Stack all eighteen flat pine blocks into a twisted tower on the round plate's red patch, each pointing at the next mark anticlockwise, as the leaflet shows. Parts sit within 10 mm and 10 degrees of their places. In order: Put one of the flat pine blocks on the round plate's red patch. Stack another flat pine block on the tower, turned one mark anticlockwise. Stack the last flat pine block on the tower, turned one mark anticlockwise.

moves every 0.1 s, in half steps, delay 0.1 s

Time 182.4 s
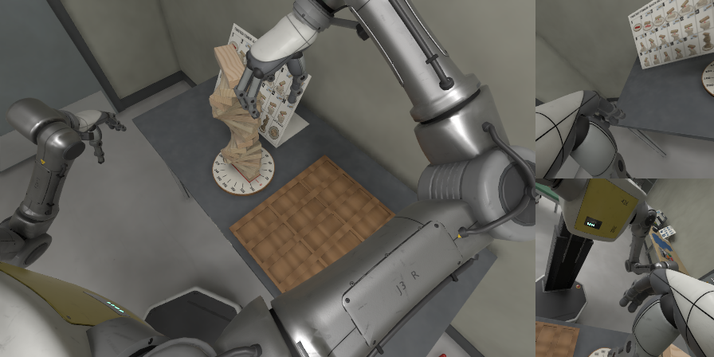C559 R500592345500600500406500466062t512512634i526590636m507590636r489544571e560572286 L382661374500600499489499401104t509510633i525388635m506387635r489387631e340671301

done
